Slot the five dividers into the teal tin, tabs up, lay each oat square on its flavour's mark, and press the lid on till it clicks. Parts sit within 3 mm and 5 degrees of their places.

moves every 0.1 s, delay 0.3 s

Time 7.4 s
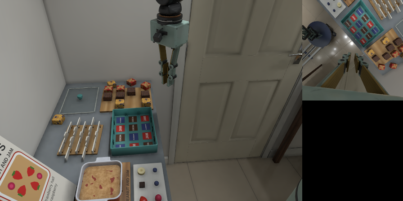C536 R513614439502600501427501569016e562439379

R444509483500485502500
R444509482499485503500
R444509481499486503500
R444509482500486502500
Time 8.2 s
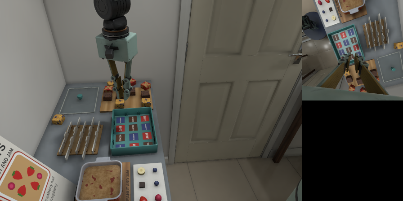C536 R467621424502600500406502533016e533452374

R444509482500486503500
R445509482500486503500
R446509483500488502500
R450509485500491502500
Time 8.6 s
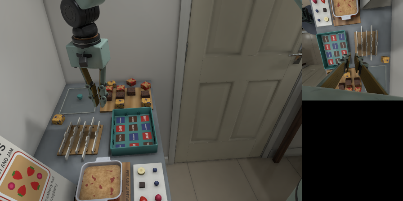C536 R444625417502600500401502514016e519462370

R457508486500494503500
R470505491
R481502495
R492501498500500502500
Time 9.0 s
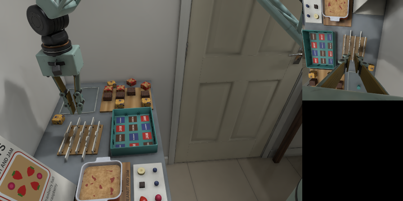C536 R423629410503600500400503498016e506472366

hold
hold
R500500501
hold
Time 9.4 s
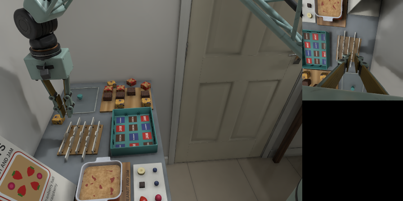C536 R416630408501600500400501497016e501477365

hold
R500502500
R500509500e500509500
R500518500e500518500
R500524500e500524500
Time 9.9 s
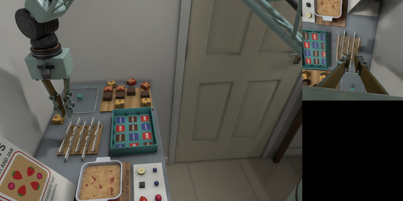C536 R416630408500600500400500497016e502477365

R500523500e500523500
R500520500e501521500
R500514500e501515500
hold
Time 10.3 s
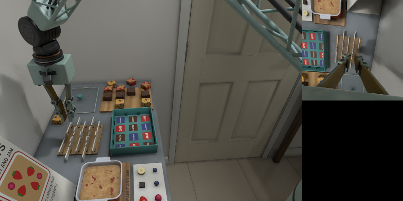C536 R416635408500600500400500497016e502483365

hold
hold
hold
hold
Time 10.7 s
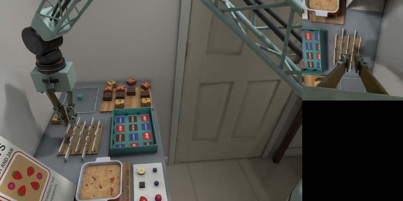C536 R416642408500600500400500497016e502489365

R500506499
R500514499
R501526499
R502533498
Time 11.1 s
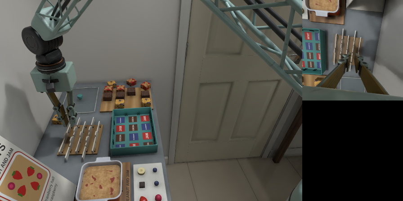C536 R416642408500600500400500497016e502489365

R501533499
R500527499
R500517500
R500512500
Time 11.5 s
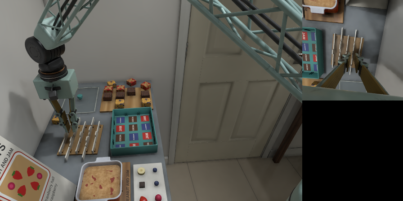C536 R416651407501600500400501497016e499494366

R500506500
hold
hold
hold
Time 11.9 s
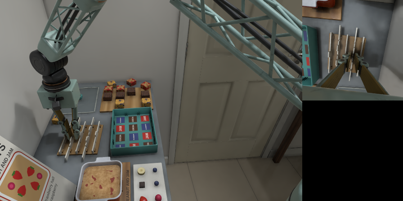C536 R416660407501600500400501497016e496498367

R500500500500500500484
hold
hold
hold
hold
